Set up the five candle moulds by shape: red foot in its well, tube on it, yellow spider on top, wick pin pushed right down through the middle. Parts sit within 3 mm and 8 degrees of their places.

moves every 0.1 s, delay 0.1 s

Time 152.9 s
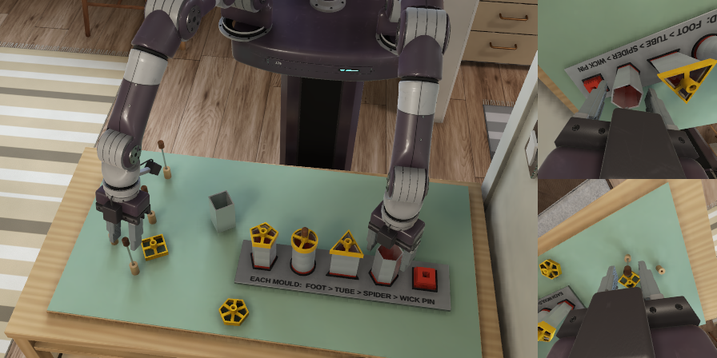C549 R428758430491597480408500540034e457662495 L565763426501600500422500562070e571663481

R501499501 L502476503
L505467506500502500500
L516467515500505500500
R500498501 L528472525500509500500
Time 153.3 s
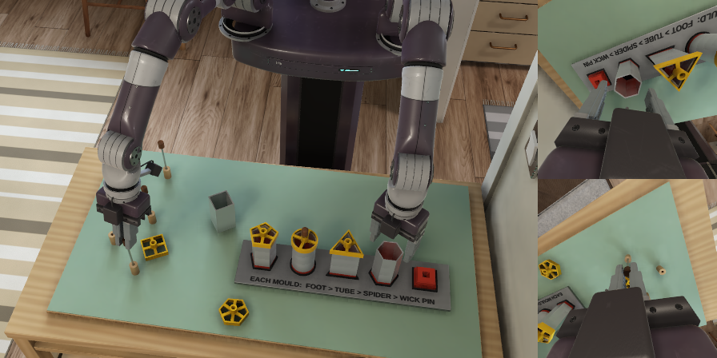C549 R428758430491597479408500540013e457662495 L566754426500600500422501563070e572656483

R501493501 L536477533501511500500
R501485501 L540482536501513500500
R501474502 L540486536501513500500
R503465502 L538489534501512500500
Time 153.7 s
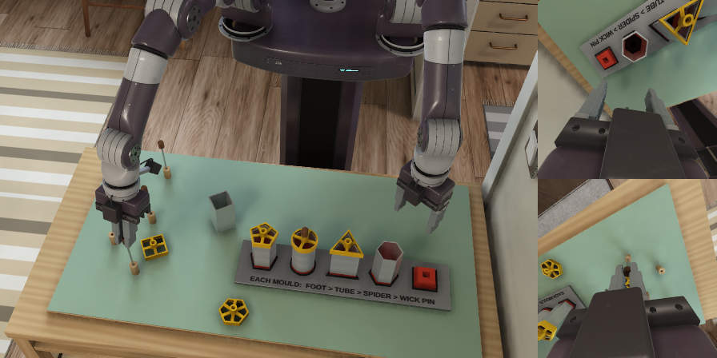C549 R428755430491597479408500540013e457661496 L579744438500600499433500574070e579643493

R515464503 L532493529500510500500
R530469505 L525497524500508500500
R542473507 L517501516501505499500
R550476508 L510503509501503499500
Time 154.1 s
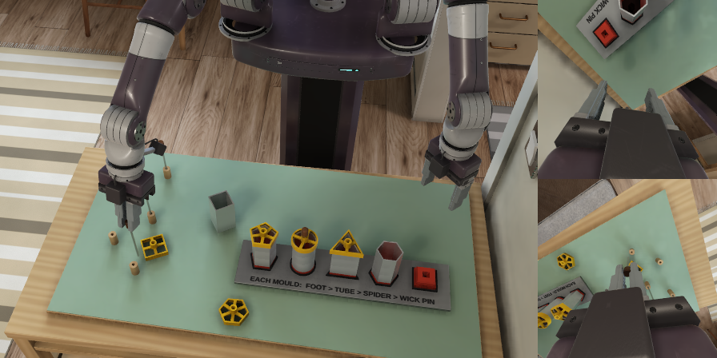C549 R434742431491597479408500540013e462650499 L592741450499600499445500583070e586637502

R554480508 L505502504
R555482508
R555483508
R555484509
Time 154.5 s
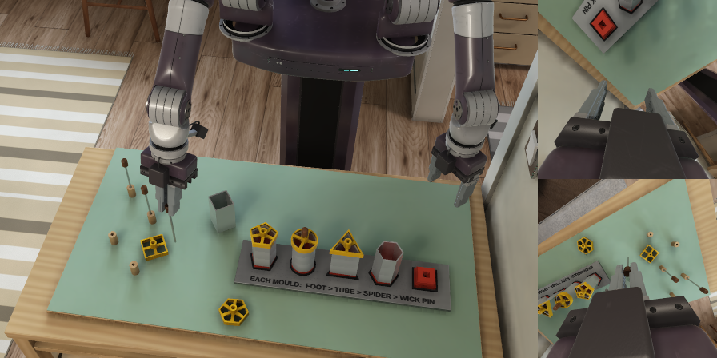C549 R453734433490597479408499540013e474640503 L595742452500600500447500585070e587637503

R555485509
R555485509
R553487508
R550488507
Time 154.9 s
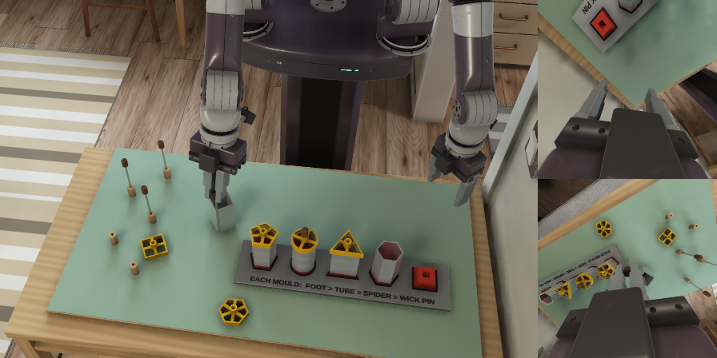C549 R479726437490597479408499540013e486633508 L595742452500600500447500585070e587637502

R542491506
R533495506500499499500
R522499504
R512501503
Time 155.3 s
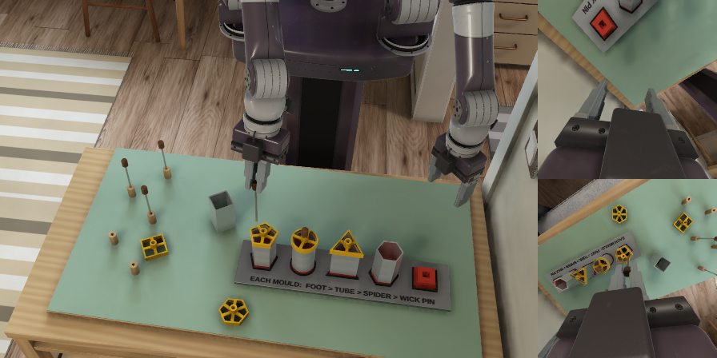C549 R497723439490597479408499539013e494631511 L595742452500600500447500585070e587637502

R505501502
hold
hold
hold
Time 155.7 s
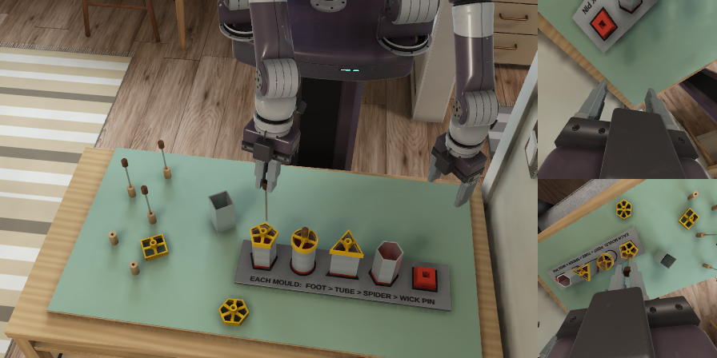C549 R500723439491597479408500539013e496631511 L595742452500600500447500585070e587637502

hold
hold
R498500501 L498499502
hold
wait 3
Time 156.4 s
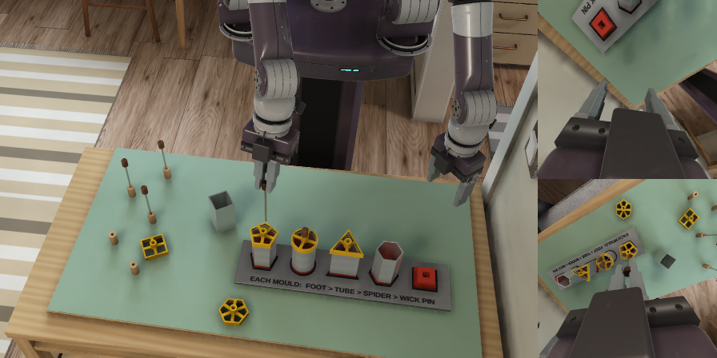C549 R500723439491597479408500539013e496632510 L594742452500600500447500585070e587636503

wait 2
R497501497501500500500
R496504493
R496506493
R498508496
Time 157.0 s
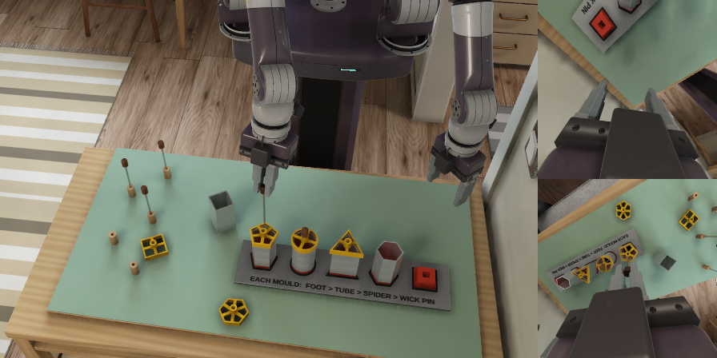C549 R499725437491598481408499539013e495633509 L594742452500600500447500585070e587636503

R499508499
R499509501
R499511501
R499515501
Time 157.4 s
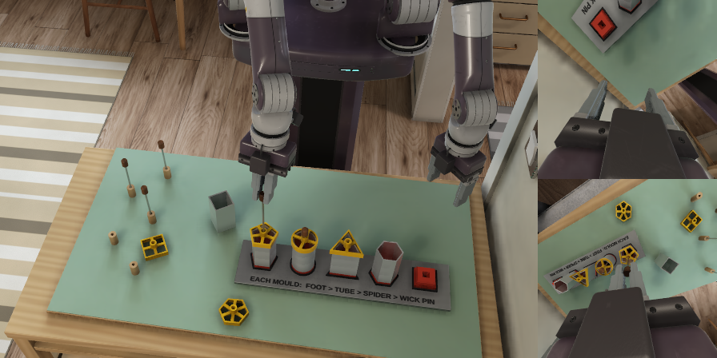C549 R499729436491598480408499539013e495635506 L594742452500600500447500585070e587636503

R499523501
R499530501
R499533501
R499531502500500500500
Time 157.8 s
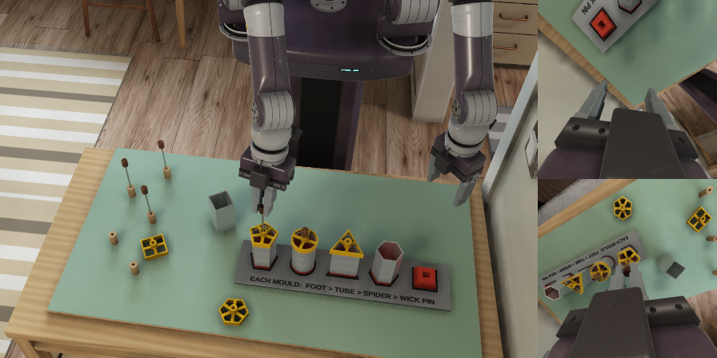C549 R499740436491598481408499539013e496640503 L594742452500600500447500585070e587636503

R500525502
R500518501
R500514501
R499511501
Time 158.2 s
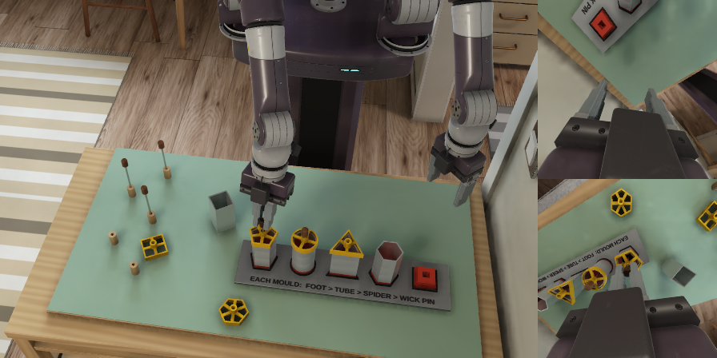C549 R499750436491598481408499539013e496646499 L594742452500600500447500585070e587636503

R499509501
R499507501
hold
hold
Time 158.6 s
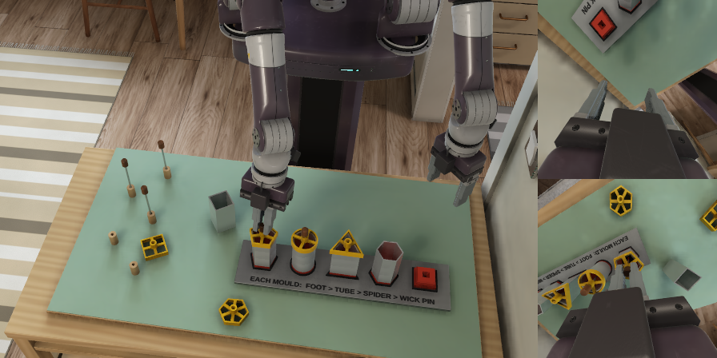C549 R499753436491598481408499539013e496649497 L595742452500600500447500585070e587636503

L499500500
hold
R499502502500500500522
hold
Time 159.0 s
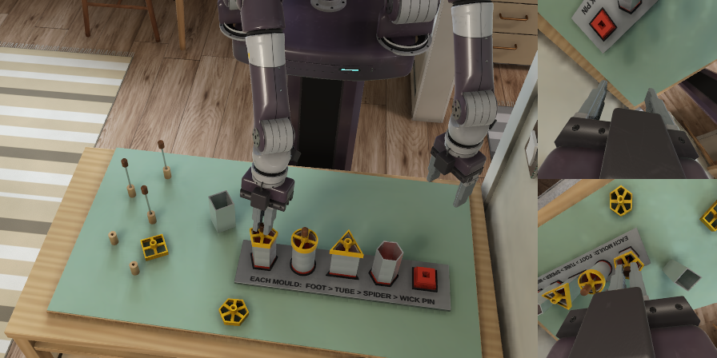C549 R499753436491598481408499539018e496649497 L594742452500600500447500585070e587637502

R500499501
R500497501
R500497501
R499497501
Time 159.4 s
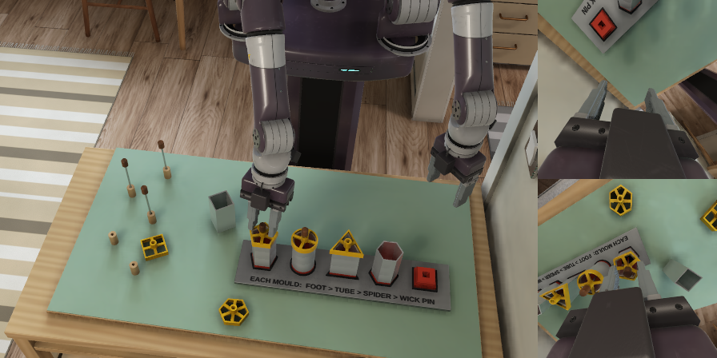C549 R499754436491598481408499539035e497649497 L594742452500600500447500585070e587637502

R499497501
R499493501
R500487501
R500477501
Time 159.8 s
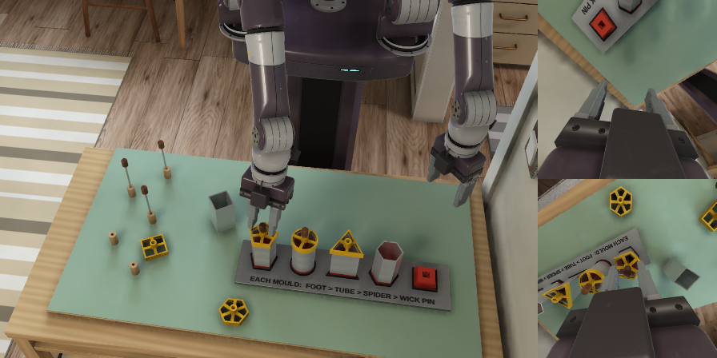C549 R498752436491598480408499539035e496648498 L594742452500600500447500585070e587637502

R499471500500499500540
R496475494499494500540
R493487487499490501525
R490502480499486501500
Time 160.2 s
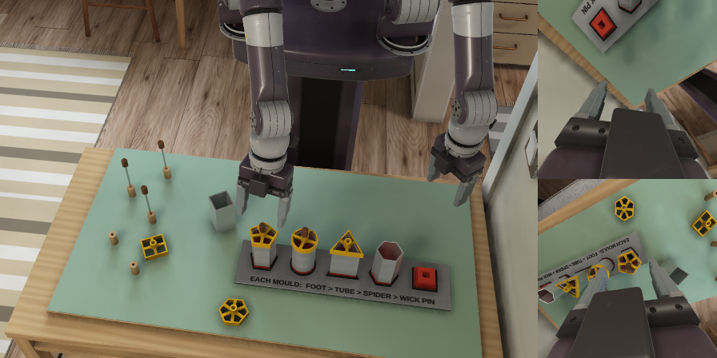C549 R498742434492597479406499534080e495643501 L595742452500600500447500585070e587637502

R489512477498483500500
R488518476497482500500
R488521476496481500500
R488524476497481500500
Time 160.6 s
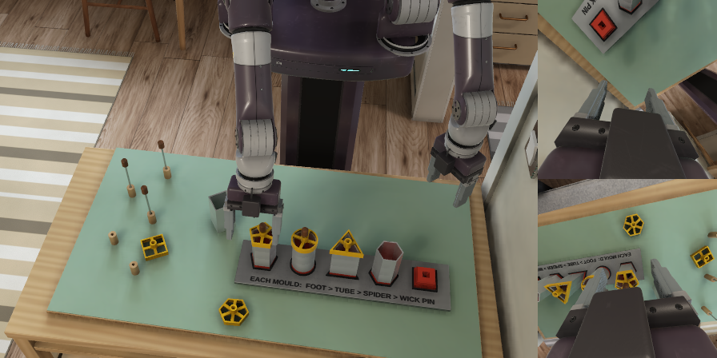C549 R493748424497597475401499510080e492649496 L594742452500600500447500585070e587637502

R488525476497482500500
R489526476496482500500
R489526476496482499500
R489526477497482499500
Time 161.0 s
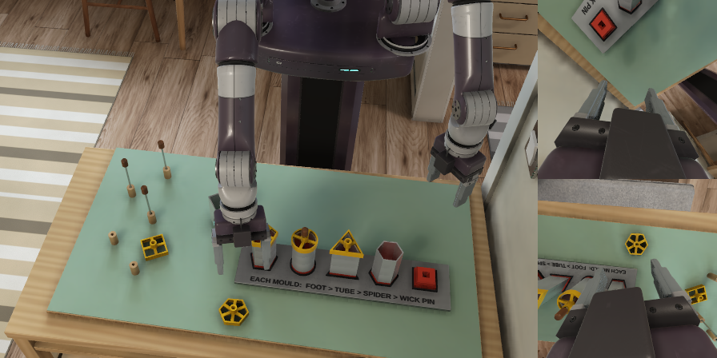C549 R489759413505596472401500483080e487662489 L594742452500600500447500585070e587637503

R490525480497484499500
R492522484497487499500
R494518487498490499500
R496514492498493500500
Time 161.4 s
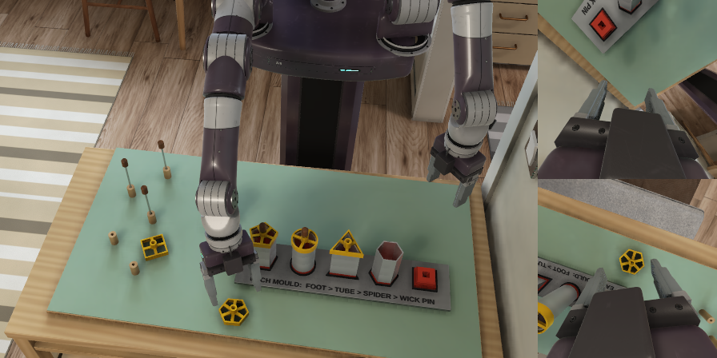C549 R485768405512595471408500462080e482679484 L594742452500600500447500585070e587637503

R498509496
R499504499499499500500
hold
hold
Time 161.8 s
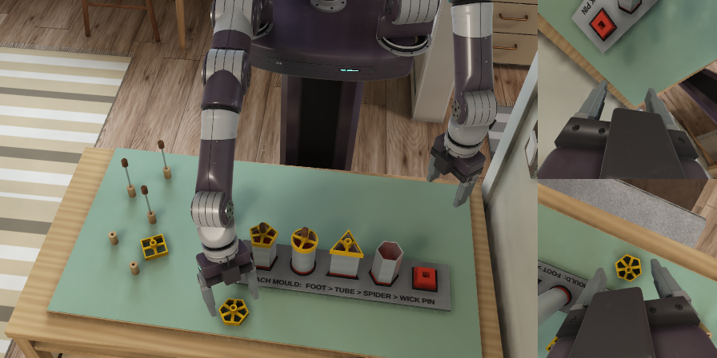C549 R484772403514595471409500458080e481688483 L594742452500600500447500585070e587636503

hold
R500505502
R499511502
R499519501
